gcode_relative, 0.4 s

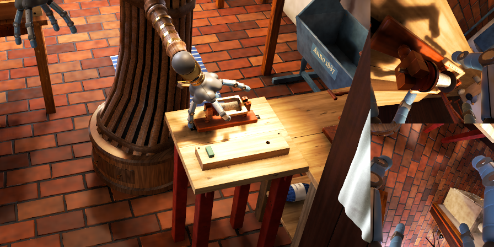R 570 44 329, 9 39 -92, 84 47 28, 195, tips 0 -110 179, 109 0 179, 0 109 179, -109 0 179. L 248 627 90, -46 34 -82, -59 -80 0, 108, tips 0 64 178, 140 0 161, 1 -64 178, -119 0 176. Camera 1533 1362 1312, -61 -43 -67, -60 80 4

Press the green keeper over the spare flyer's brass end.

T2 G91 G1 X0.0 Y-0.7 Z4.4 A0.0 B0.0 C0.0 S117.6
T2 M100 (thumb) 0.0 1.5 0.0
T2 M100 (index) 4.0 0.0 -2.7
T2 M100 (middle) -0.5 -1.3 0.0
T2 M100 (ring) -16.3 0.0 -11.8
